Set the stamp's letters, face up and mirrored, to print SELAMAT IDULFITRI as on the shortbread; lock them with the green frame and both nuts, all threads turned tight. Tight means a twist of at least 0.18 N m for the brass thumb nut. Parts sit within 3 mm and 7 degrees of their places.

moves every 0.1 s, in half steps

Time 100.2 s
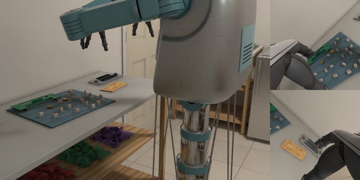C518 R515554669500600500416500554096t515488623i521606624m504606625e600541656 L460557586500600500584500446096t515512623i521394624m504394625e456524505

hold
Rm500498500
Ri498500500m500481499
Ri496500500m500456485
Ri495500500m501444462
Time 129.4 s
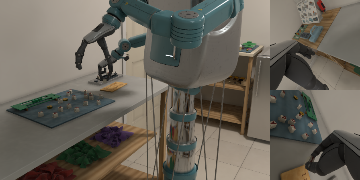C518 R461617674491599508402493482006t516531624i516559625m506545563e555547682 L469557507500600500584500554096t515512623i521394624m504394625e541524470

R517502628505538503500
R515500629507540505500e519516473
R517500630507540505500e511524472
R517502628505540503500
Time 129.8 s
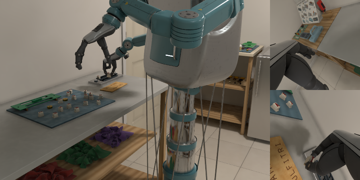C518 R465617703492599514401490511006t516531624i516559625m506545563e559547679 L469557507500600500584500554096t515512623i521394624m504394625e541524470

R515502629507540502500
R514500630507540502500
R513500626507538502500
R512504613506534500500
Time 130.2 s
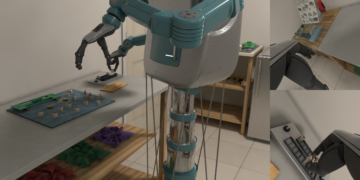C518 R469617730495598520408488538006t516531624i516559625m506545563e555550681 L469557508500600500584500554096t515512623i521394624m504394625e541524470

R509508597506530500500
R506512571506522500500
R502516543504514499500
R500512518
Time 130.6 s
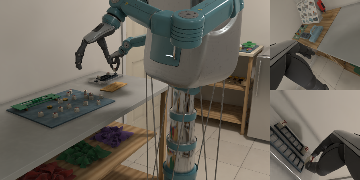C518 R471620744499597523415487551006t516531624i516559625m506545563e548552682 L469557508500600500584500554096t515512623i521394624m504394625e541524470

hold
R499500498
hold
R500502500501500502500
R500514500505500506500
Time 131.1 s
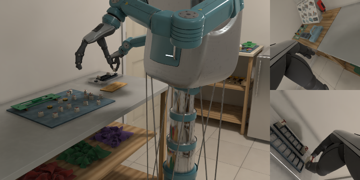C518 R470620744499597523415487551006t516531624i516559625m506545563e547553682 L469557507500600500584500554096t515512623i521394624m504394625e541524470

R501526502508498512500
R501528502505498509500
R503522503
R500514503
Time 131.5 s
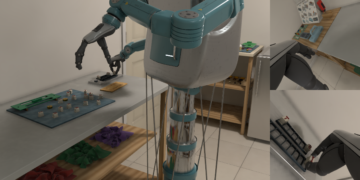C518 R470625745493596527415480549006t516531624i516559625m506545563e546555680 L469557508500600500584500554096t515512623i521394624m504394625e541524470

R500508500
R502504490
R507502486
R505502493490500501500
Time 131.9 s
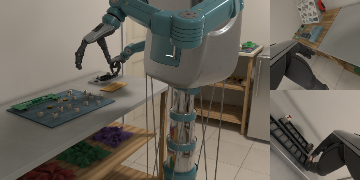C518 R471626744493596527415480549006t515531624i516559625m506545563e547556679 L469557508500600500584500554096t515512623i521394624m504394625e541524470

R501506504476500500500
R500510513469500498500e470440563
R501508517468500496500e459456548
R499504511480500498500e472476526
